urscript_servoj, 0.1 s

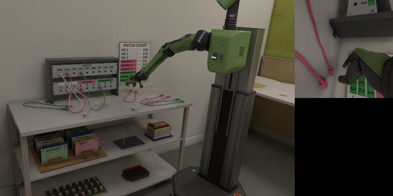R joints -51 70 61 -41 76, 69 -821 805, -55 -55 -63, 67 -74 5, 18, tips 14 24 124, 15 70 126, 6 44 74, -10 41 66. Torso joints 705. Base. Camera 1410 769 1352, -67 -68 -30, -73 68 7
servoj([-0.8909, 1.2174, 1.0577, -0.7090, 1.3319])
rq_move(208)
set_thumb([0.014, 0.024, 0.124])
set_index([0.015, 0.070, 0.126])
set_middle([0.006, 0.044, 0.074])
set_ring([-0.010, 0.041, 0.066])
set_torso([0.705])
set_base([0.000, 0.000, 0.0000])

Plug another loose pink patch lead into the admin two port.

servoj([-0.7501, 1.1478, 0.9579, -0.6628, 1.1961])
rq_move(209)
set_thumb([0.015, 0.024, 0.124])
set_index([0.015, 0.068, 0.126])
set_middle([0.006, 0.044, 0.075])
set_base([0.000, 0.000, 0.0005])
